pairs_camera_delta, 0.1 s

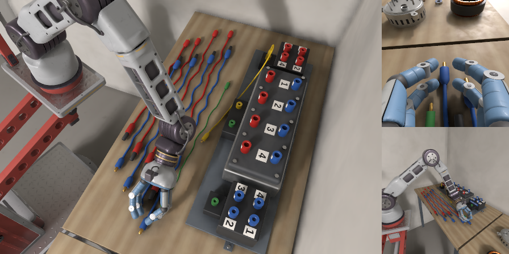R -121 236 812, -34 94 5, -91 -34 24, 20, tips 18 -17 147, 18 19 147, -18 19 147, -18 -19 146. Base. Camera 852, 1 -53 -85

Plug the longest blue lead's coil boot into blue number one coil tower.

position x=+0 y=+5 z=+8 rotation rx=+0.0 ry=-0.1 rz=-0.1 grip=-20 thumb thumb_x=+0 thumb_y=+14 thumb_z=-6 index index_x=+0 index_y=-20 index_z=-8 middle middle_x=+0 middle_y=-19 middle_z=-8 ring ring_x=+0 ring_y=+19 ring_z=-8 | base forward=+0 left=+0 turn_left=+0.0
